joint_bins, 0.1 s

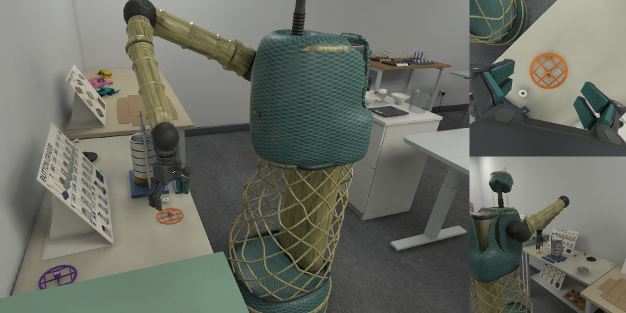R joints 116 7 48 114 104 46 -27, 577 93 69, -1 0 -100, 89 46 0, 112. Torso joints 630. Base. Camera 812 995 698, -42 -79 -45, -89 45 4

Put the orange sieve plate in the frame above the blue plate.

125 127 126 127 125 126 130 164 128 128 128 128
